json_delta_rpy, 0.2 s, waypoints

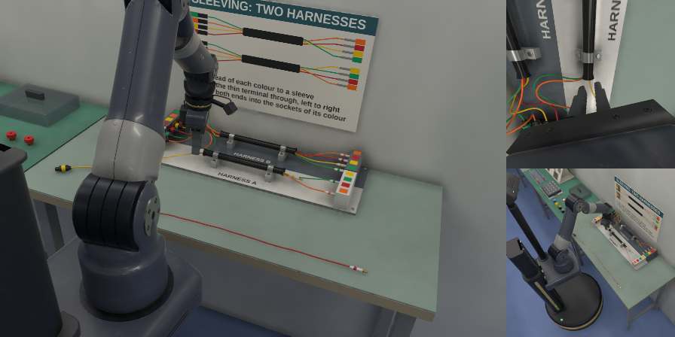R 515 141 48, -2 5 -100, -91 -42 0, 18. Base. Camera -380 -430 691, 76 34 -55, 44 -89 6

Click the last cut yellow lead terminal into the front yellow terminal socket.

{"arm": {"position": {"x": -0.2, "y": 0.5, "z": 0.3}, "rotation": {"roll": 0.0, "pitch": 0.1, "yaw": 0.0}}}
